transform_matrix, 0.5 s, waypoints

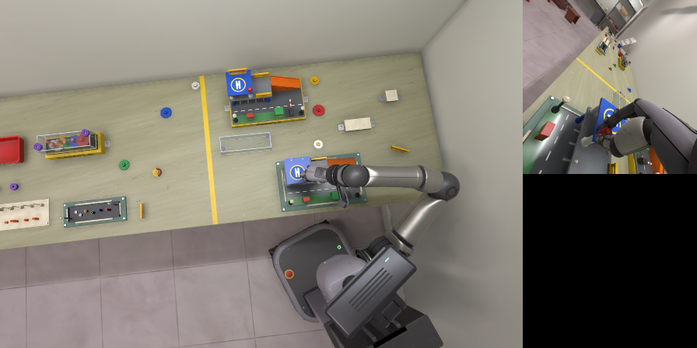R 406 -56 144, 5 6 -100, 68 73 7, 7, tips 13 28 104, 18 45 105, 8 49 104, -8 36 47. Base. Camera 325 167 1319, 15 -7 -99, -46 -89 0
matrix: -0.734 0.678 0.047 0.406 0.679 0.732 0.055 -0.056 0.003 0.072 -0.997 0.144; gripper: 0.007; thumb: 0.013 0.028 0.104; index: 0.018 0.045 0.105; middle: 0.008 0.049 0.104; ring: -0.008 0.036 0.047
base: 0.000 0.000 0.000

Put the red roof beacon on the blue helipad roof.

matrix: -0.735 0.678 0.032 0.405 0.679 0.733 0.047 -0.057 0.009 0.056 -0.998 0.139; gripper: 0.000; thumb: 0.016 0.055 0.091; index: 0.017 0.030 0.097; middle: 0.005 0.036 0.098
